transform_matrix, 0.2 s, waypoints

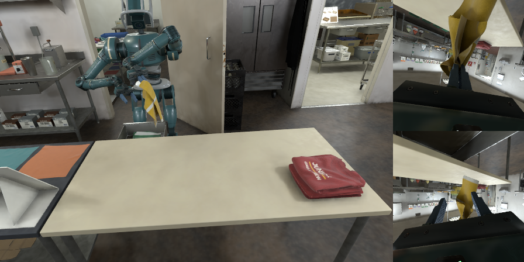R 423 -52 966, 72 56 -41, -68 70 -22, 59. L 532 83 1111, 77 54 -34, -57 82 0, 3. Base. Camera 1708 356 1524, -85 0 -53, 2 100 -5
right matrix: -0.158 -0.676 0.720 0.423 -0.436 0.702 0.564 -0.052 -0.886 -0.224 -0.406 0.966; gripper: 0.059
left matrix: -0.278 -0.574 0.770 0.532 -0.191 0.819 0.541 0.083 -0.941 0.003 -0.338 1.111; gripper: 0.003
base: 0.000 0.000 0.000

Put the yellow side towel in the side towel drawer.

right matrix: -0.112 -0.646 0.755 0.428 -0.299 0.747 0.594 -0.036 -0.948 -0.159 -0.277 0.971; gripper: 0.062
left matrix: -0.278 -0.573 0.771 0.532 -0.190 0.819 0.541 0.083 -0.941 0.004 -0.337 1.111; gripper: 0.001
